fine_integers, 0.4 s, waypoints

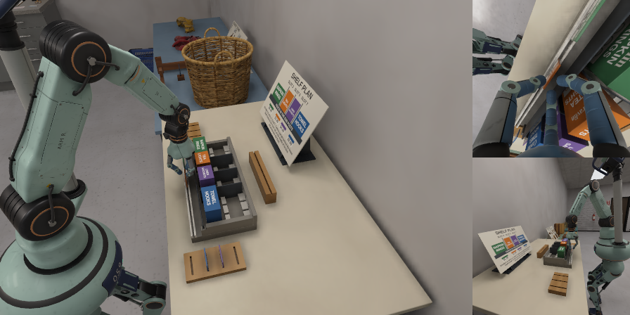R 265 316 95, -2 0 -100, 98 18 -2, 21, tips 0 -18 147, 16 10 147, -16 9 147. Base. Camera 439 -450 821, 2 75 -66, 100 -5 -3
26460,31596,9484,-20002,-23964,214,2098,0,-1828,14694,1613,976,14665,-1571,947,14660,0,0,0

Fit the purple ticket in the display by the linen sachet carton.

27296,23601,12267,-20000,-23963,261,2146,0,-1842,14707,1641,987,14665,-1593,988,14683,-4,-1,0
